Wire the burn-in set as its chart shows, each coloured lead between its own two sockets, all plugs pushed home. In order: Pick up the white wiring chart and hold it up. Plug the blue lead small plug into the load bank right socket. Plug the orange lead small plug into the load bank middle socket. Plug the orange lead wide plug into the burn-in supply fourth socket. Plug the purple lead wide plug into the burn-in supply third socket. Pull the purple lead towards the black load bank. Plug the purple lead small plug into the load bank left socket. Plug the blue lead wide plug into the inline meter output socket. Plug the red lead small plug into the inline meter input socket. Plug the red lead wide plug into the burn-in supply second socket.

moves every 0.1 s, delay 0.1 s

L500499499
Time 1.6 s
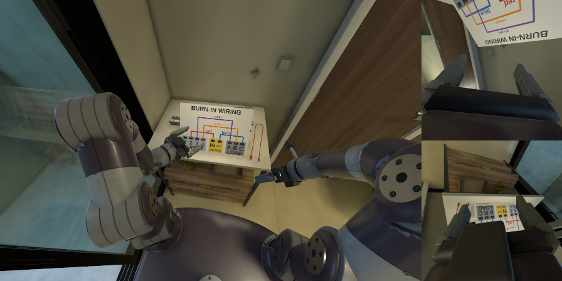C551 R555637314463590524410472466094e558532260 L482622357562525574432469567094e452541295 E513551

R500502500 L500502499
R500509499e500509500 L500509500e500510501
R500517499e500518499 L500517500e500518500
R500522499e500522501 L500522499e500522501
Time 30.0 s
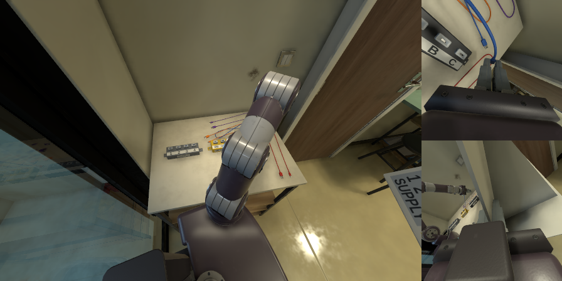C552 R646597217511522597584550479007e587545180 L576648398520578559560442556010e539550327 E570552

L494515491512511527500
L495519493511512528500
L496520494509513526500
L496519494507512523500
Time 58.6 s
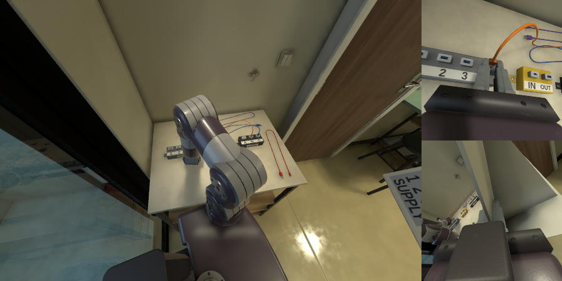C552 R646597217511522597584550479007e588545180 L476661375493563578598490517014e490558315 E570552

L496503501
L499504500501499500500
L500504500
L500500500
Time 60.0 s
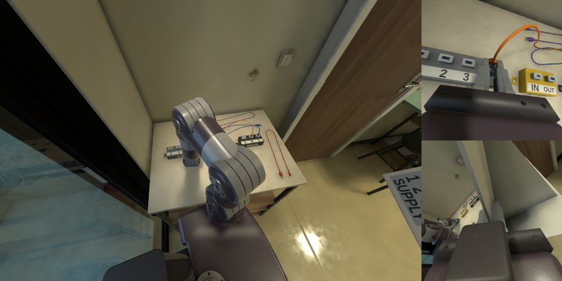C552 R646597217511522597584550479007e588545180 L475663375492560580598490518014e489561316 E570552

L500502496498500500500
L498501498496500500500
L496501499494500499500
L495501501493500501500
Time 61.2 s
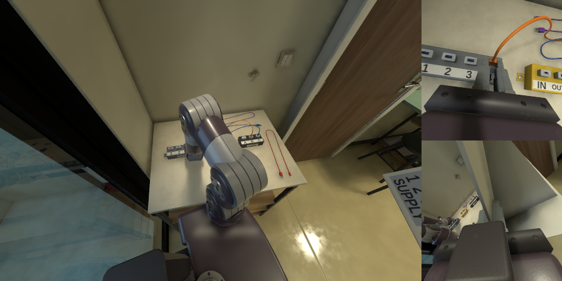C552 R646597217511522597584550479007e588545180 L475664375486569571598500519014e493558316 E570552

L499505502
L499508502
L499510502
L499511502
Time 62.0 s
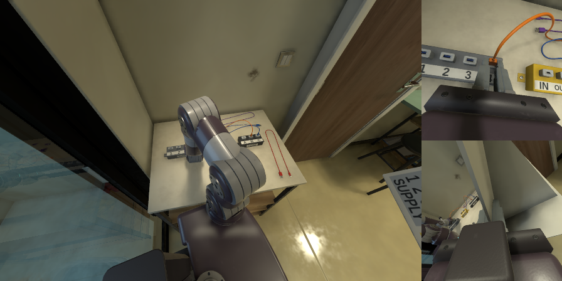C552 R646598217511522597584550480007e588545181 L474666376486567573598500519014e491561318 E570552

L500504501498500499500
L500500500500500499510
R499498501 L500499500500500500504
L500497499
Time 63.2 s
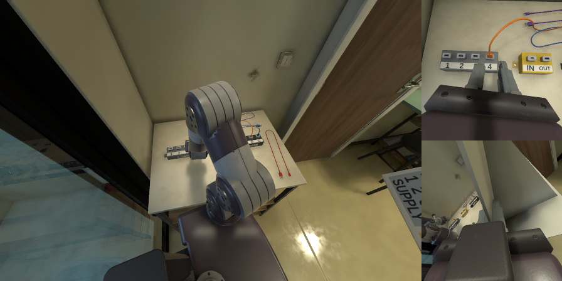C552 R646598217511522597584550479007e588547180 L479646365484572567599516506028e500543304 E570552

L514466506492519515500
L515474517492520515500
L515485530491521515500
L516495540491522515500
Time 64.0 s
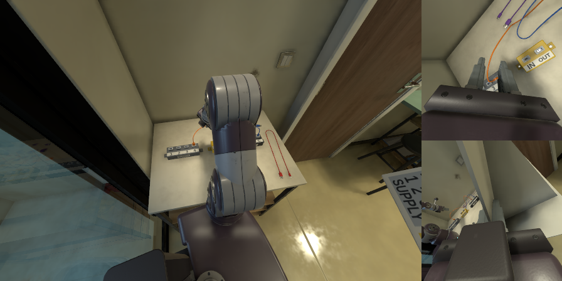C552 R646598217511522597584550480007e587547180 L493632388484583554567549444028e509538303 E570552

L515501544488516515500
L515502543489515515500
L513507539488513515500
L510513532485512515500
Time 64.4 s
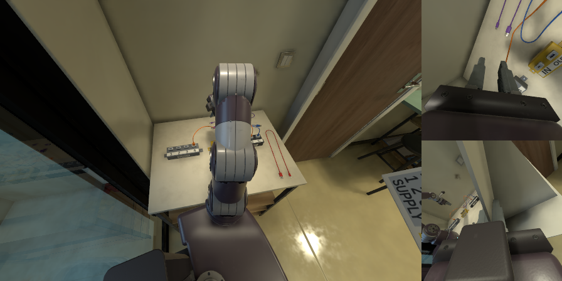C552 R646598217511522597584550479007e587547180 L501634407476587543539549422028e512543323 E570552

L507523522483511515500
L504532514481510515500
L503536510479509516500
L502537509479508515500
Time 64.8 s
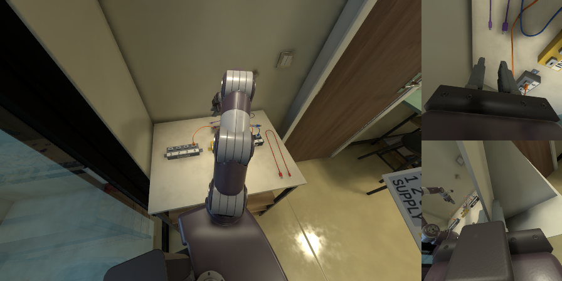C552 R646598217511522597584550479007e587547180 L504645416461589521516530406028e518556342 E570552

L502536509481507514500
L502535508484505512500
L502529506489504509500
L502521505494503506500
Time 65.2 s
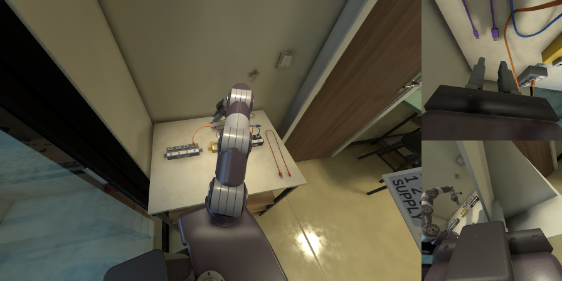C552 R646598217511522597584550479007e587547179 L505661419445583501504503400028e525580357 E570552

L500511502498501503500
hold
hold
hold
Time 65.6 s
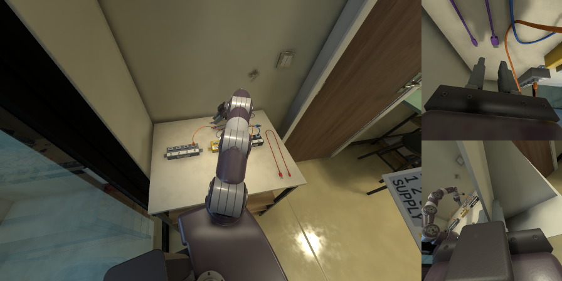C552 R646598217511522597584550479007e587547179 L506666421441581499502500400028e527590360 E570552

hold
hold
L499507501500500500497
L499515503500500501497
L499517504500499501500
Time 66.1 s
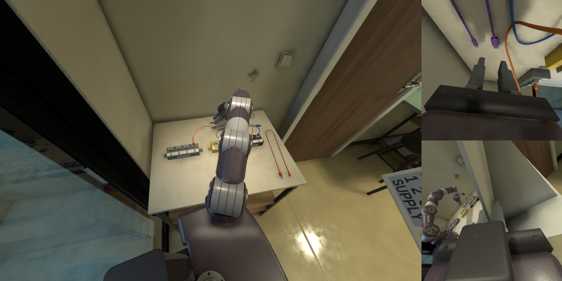C552 R646598217511522597584550479007e587547180 L506667421441581499502500400027e527592361 E570552

L499516504500499501500
L499512503
L500508500
L501504496
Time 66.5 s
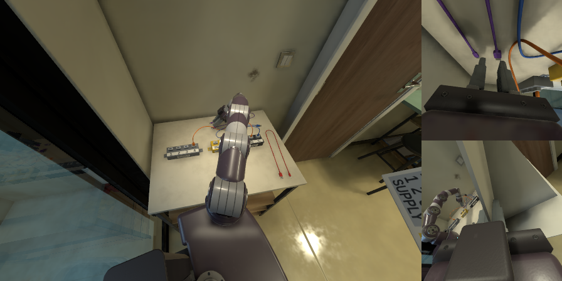C552 R646598217511522597584550479007e587547179 L505674423440580498503499400025e527601362 E570552

L501502493
L501501494
L500501496
L500502499
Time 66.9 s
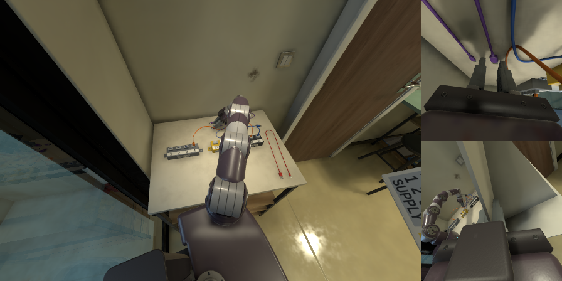C552 R646598217511522597584550479007e587547179 L506676421440580498503500400025e528600362 E570552

L499505500
L499505500
L499504500
hold
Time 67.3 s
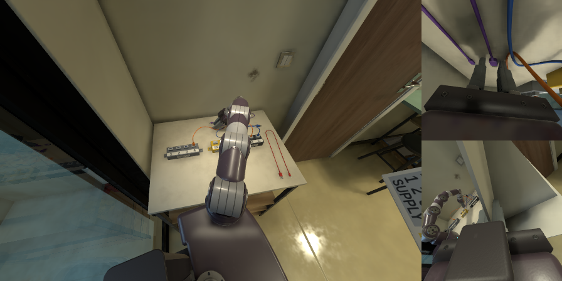C552 R646598217511522597584550479007e587547179 L506678421440580498503500400025e528602362 E570552

L499500499
hold
hold
L499500498
L499499498500500500475
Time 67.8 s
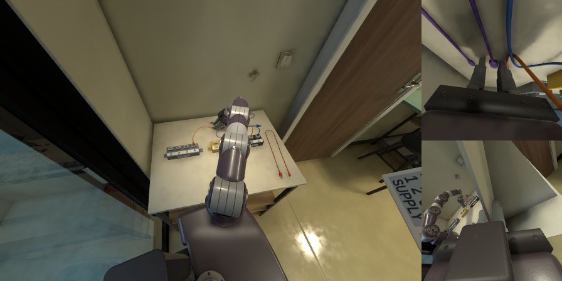C552 R646598217511522597584550479007e587547180 L506679422440580498503500400026e528603362 E570552

hold
hold
hold
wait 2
L495491498501500500500
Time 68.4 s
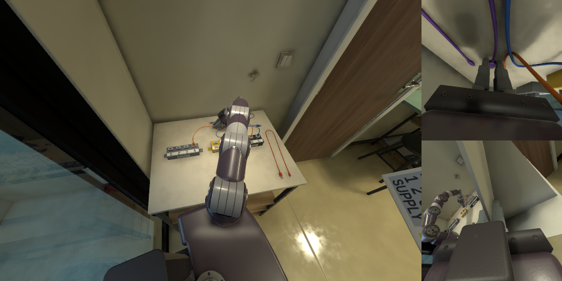C552 R646598217511522597584550479007e587547179 L506679421440580498503500400014e528602362 E570552

L491482497503499499500
L489473496509498496500
L487467496515497493500
L485465496519496489500
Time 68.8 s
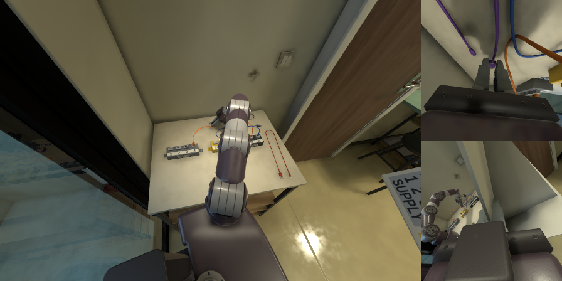C552 R646598217511522597584550479007e587547179 L503672421442581503504507400014e525591360 E570552

L483466495523495487500
L478470491524495486500
L473474487524495484500
L467478484524495483500
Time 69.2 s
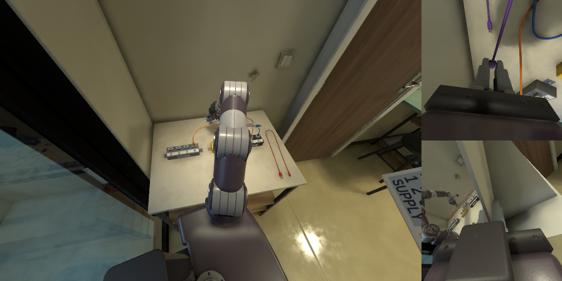C552 R646598217511522597584550479007e587547179 L495658419456585529515538409014e516566348 E570552

L464481481524495483500
L463483479523495482500
L464484477521495480500
L466486474520495479500
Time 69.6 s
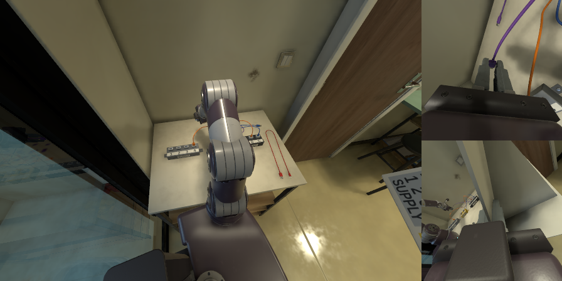C552 R646598217511522597584550479007e587547180 L480649411475578557535562430014e503557328 E570552

Re501500499 L469489472520494479500e486515458
L477495469518493477500e487506472
Re502502499 L484501465517491475500e485500482
Re501503499 L490507459515488474500e483497489
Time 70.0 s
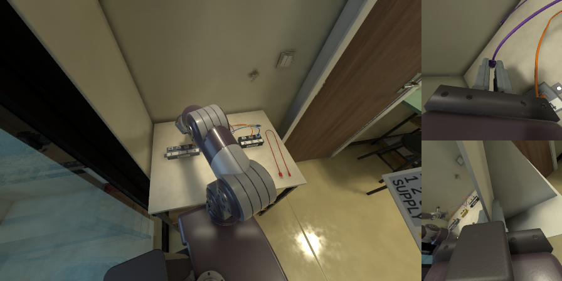C552 R646598217511522597584550479007e588547180 L466644399492563577562564454014e496562310 E570552

Re500503500 L494511457512485473500e481496494
Re500503500 L496515460508482473500e481496499
Re500503500 L498518465504479474500e484499501
L501522477501477478500
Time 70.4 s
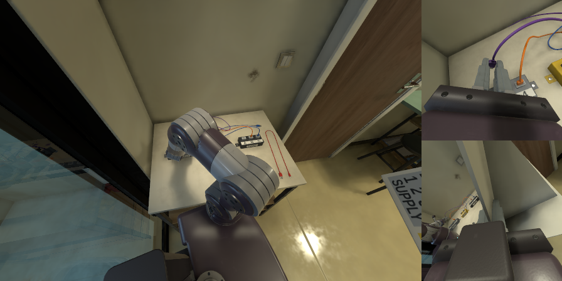C552 R646599217511522597584550479007e587548180 L462649380496549587590539482014e489561306 E570552

L504525487499477483500
L505524493498482488500
L505519497498489493500
L503511499498495497500
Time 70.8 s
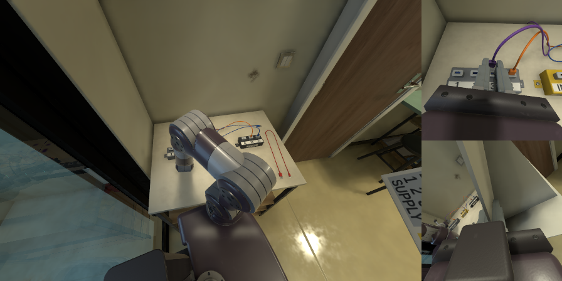C552 R646599217511522597584550479007e587548180 L463659373481550584598513514014e488564308 E570552

L501503500499498499500
hold
hold
hold
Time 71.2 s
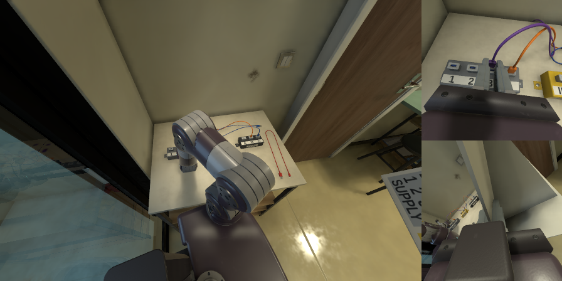C552 R646599217511522597584550479007e587548180 L464662373479552583598511519014e489566310 E570552

L500500500
hold
L501500501
hold
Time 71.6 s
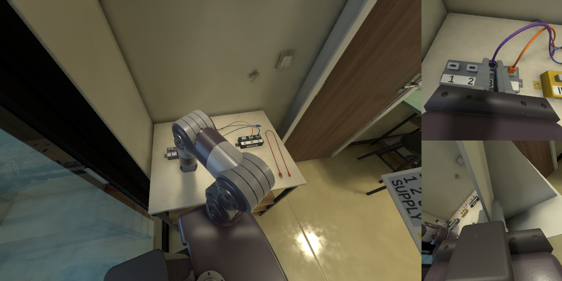C552 R646599217511522597584550479007e587548180 L464662373479552583598511518014e489566310 E570552

L500500500
hold
hold
hold
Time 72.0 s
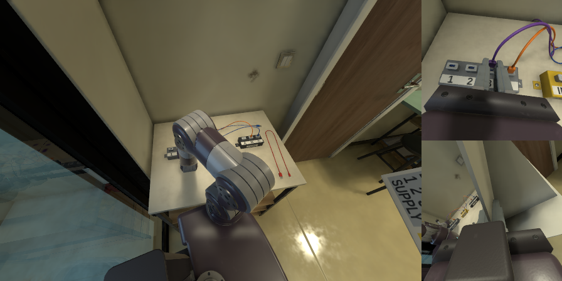C552 R646599217511522597584550479007e587548180 L464662373479552583598511518014e489566310 E570552

hold
hold
L499500500
L498501500501500500500
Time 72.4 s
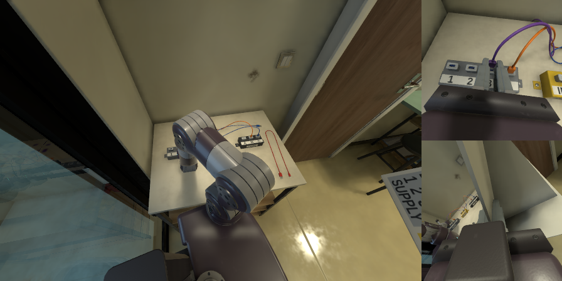C552 R646599217511522597584550479007e587548180 L464662373479552583598511518014e489566310 E570552

L498502500
L499503500501499500500
L500500500500500500500
hold
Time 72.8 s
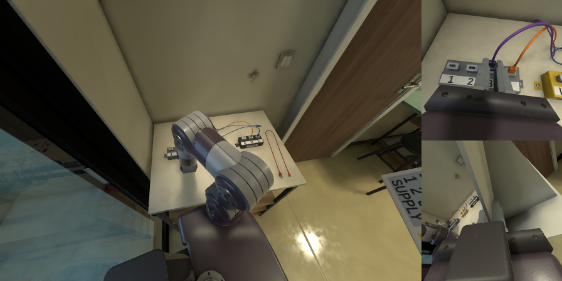C552 R646599217511522597584550479007e587548180 L464662373478550584598511519014e489567310 E570552

hold
hold
hold
hold
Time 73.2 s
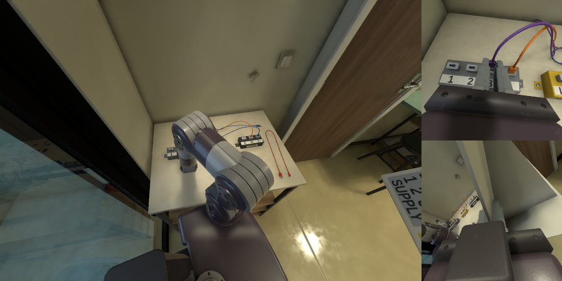C552 R646599217511522597584550479007e587548180 L464662373479551583598511518014e489567310 E570552

hold
L500501500500499500500
hold
L500502498500500500500
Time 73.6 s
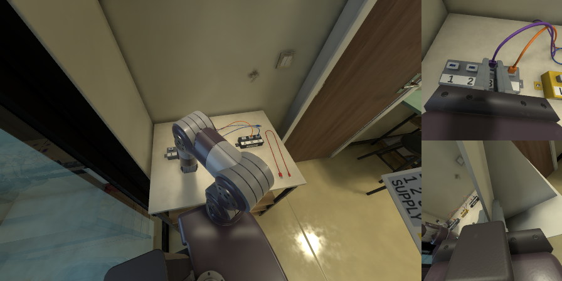C552 R646599217511522597584550479007e587548180 L464662373478551583597511520014e489567310 E570552

L500502497
L501502497
L501502497
L502502498497500499500
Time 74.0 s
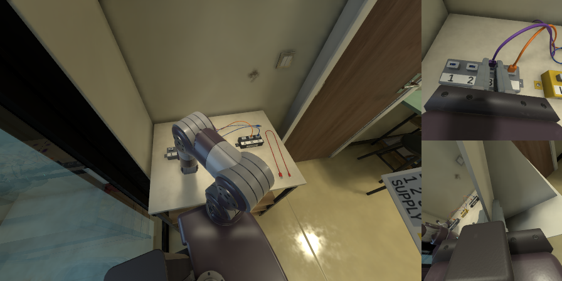C552 R646599217511522597584550479007e587548180 L464662372478550584597511519014e489567310 E570552

L503502500494500498500
L504502502493500496500
L503502504493500493500
R500499501 L500503504496500492500
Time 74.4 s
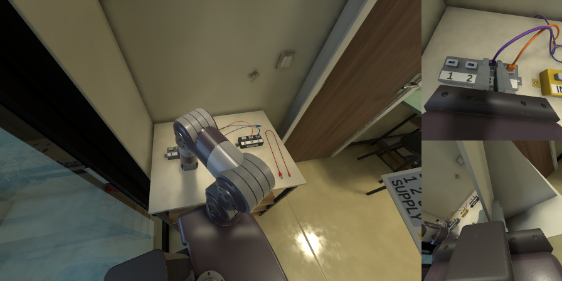C552 R646599217511522597584550479007e587548181 L465662373480557579598508519014e490565311 E570552

L498504502500500493500
L497506501500500496500
L497507501
hold
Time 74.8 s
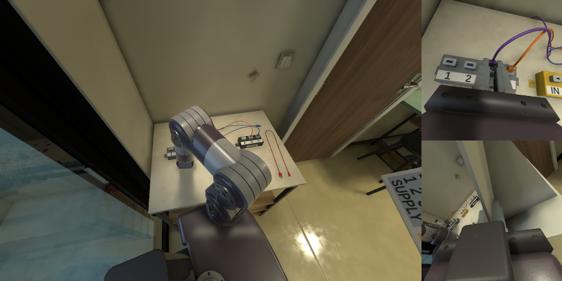C552 R646599217511522597584550480007e587548181 L464663374484559579598501519014e487564311 E570552

hold
L499507501498500499500
hold
hold
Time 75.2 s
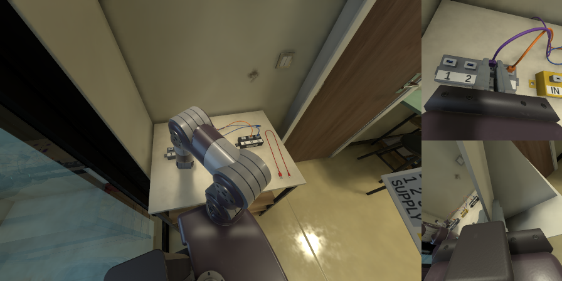C552 R646599217511522597584550480007e587548181 L464663374485558580598500519014e487564312 E570552

L499502501499500500500
L500497500500500501500
L499495500501500506500
L499495499501499510500
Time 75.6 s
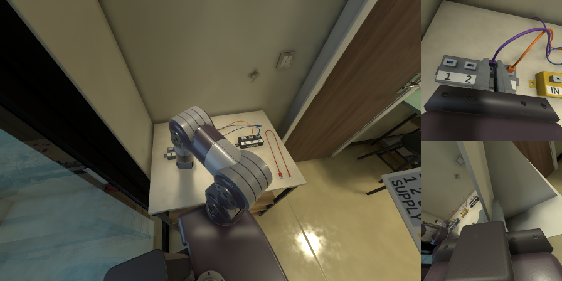C552 R646599217511522597584550479007e587548180 L464662373483558580598502519014e488563310 E570552

L500497499501499507500
L500499499500500503500e501499502
Le499499502
hold
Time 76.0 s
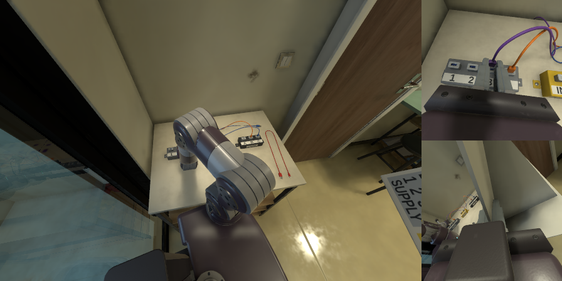C552 R646600217511522597584550480007e587549180 L464662373478556580598511519014e490564310 E570552

hold
L500499500
hold
L500499500
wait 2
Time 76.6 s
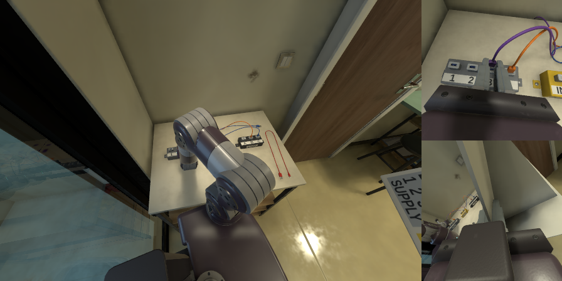C552 R646600217511522597584550479007e587548180 L464661373478556580598511519014e490564310 E570552

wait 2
L499501500
L499503500
L500505500
L500505500
L499505500
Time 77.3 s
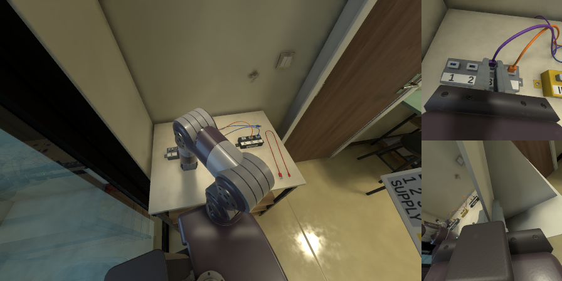C552 R646600217511522597584550479007e587548180 L464663373478556580598511519014e490565310 E570552

L499500500
hold
hold
hold
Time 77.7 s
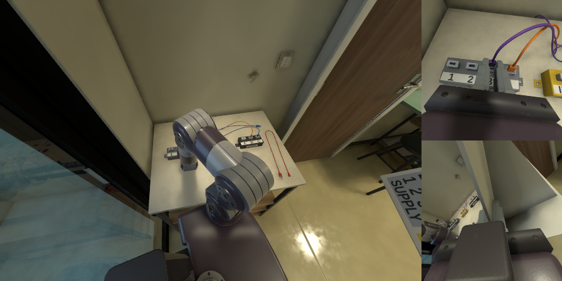C552 R646600217511522597584550479007e587548180 L464663373478556580598511519014e489565311 E570552

hold
hold
L500501499
hold
L500502498
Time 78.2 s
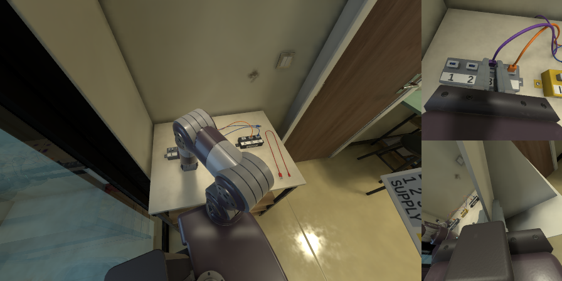C552 R646600217511522597584550479007e587548180 L464663373478555581598511519014e489565311 E570552

L500502497
L501502496
L501502497
L502502499497499499500
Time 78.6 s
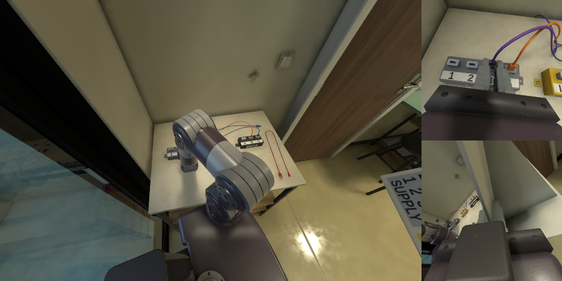C552 R646600217511522597584550479007e587548180 L464663372478555580597511519014e489566310 E570552

L503501500495499498500
L503501502494500495500
L501501504494500493500
Re501502499 L500501504497501493500e491493507
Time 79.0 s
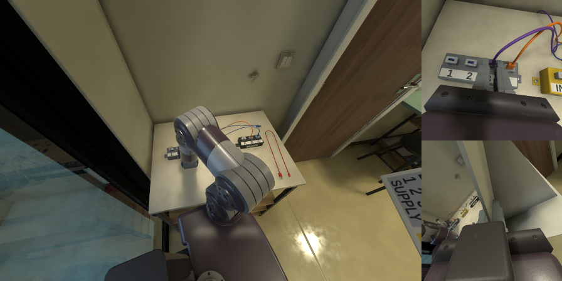C552 R646600217511522597584550479007e587548180 L465664372480562576598508520014e491563311 E570552

L498502503500501493500e488498507
R500499501 L497503502
L498504501
L498504501
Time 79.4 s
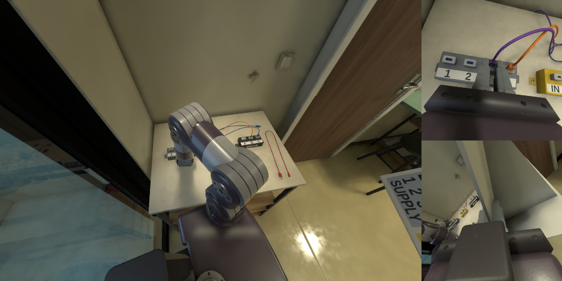C552 R646600217511522597584550479007e587549180 L464665373485564575598500519014e487562313 E570552

hold
hold
L499505501
L499507501
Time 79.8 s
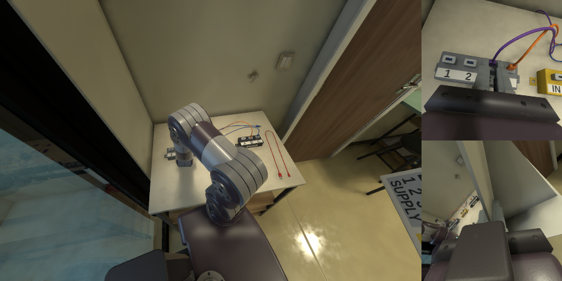C552 R646600217511522597584550479007e587549180 L464665373485564576598500519014e486563313 E570552

L500509501
L500511501
L500511501
L500508501
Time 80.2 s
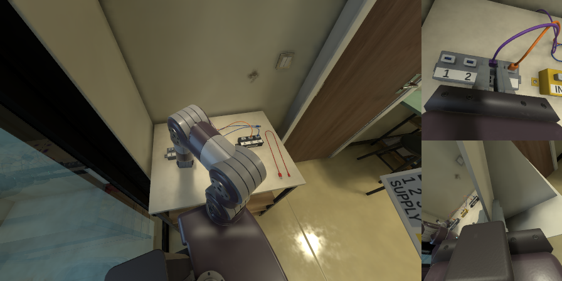C552 R646600217511522597584550480007e587549180 L464667374485563577598501519014e486565314 E570552

hold
L500509501
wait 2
L500503501499500499500
L500499500500500500510
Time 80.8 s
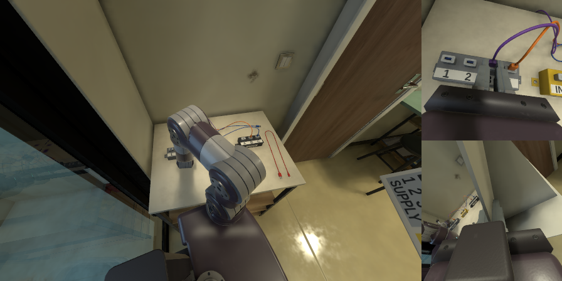C552 R646600217511522597584550480007e587549181 L464667374485562577598501519014e485565315 E570552

L500498500500500500504
hold
hold
L500498499
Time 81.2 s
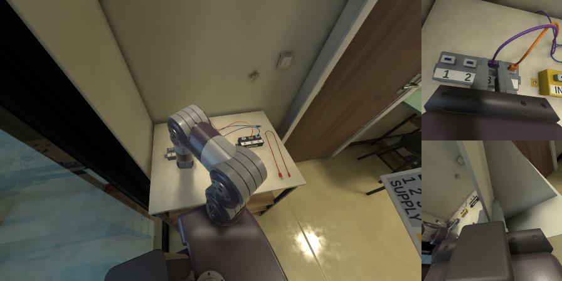C552 R646600217511522597584550479007e587549180 L464666373485562577598501519018e486564313 E570552

L500494494500499500500
L501488488500498501510
Re501502499 L503480484499500504500e509480486
L504472482498503507500
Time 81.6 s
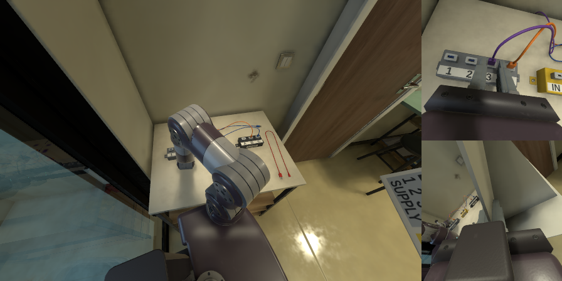C552 R646600217511522597584550479007e588549180 L465663370483562577598501520028e488562310 E570552

L506466485496508511500
L507460490494513514500
L507455495493517517500
L507455500493519520500
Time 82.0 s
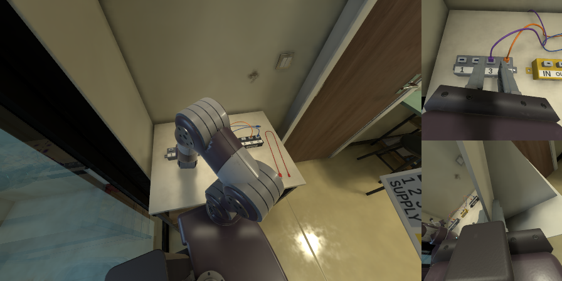C552 R646601217511522597584550479007e587549180 L467649364482563575598518509028e496549300 E570552

L509460508494521522500
L510467516495523522500
L512479528495526522500
L513491538495527522500
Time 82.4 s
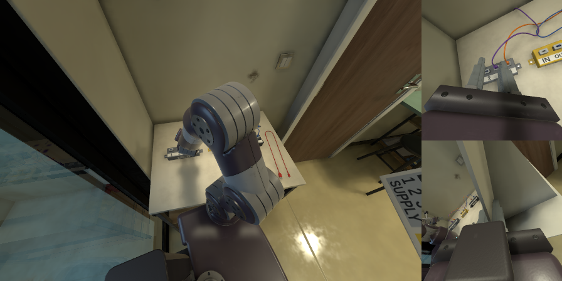C552 R646601217511522597584550479007e587549180 L471631366484565574585548477028e505537293 E570552

L513498545496527523500
L514500548497527524500
L514501548496526523500
L514501547495524522500
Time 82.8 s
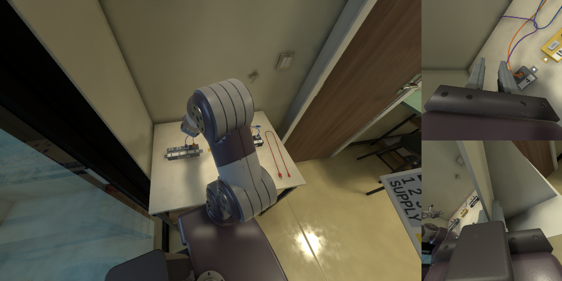C552 R646601217511522597584550479007e587549180 L478629385490566575547569445028e504540300 E570552

L514502547495523523500
L513501548496522523500
L513500548497521523500
L512501548497520524500
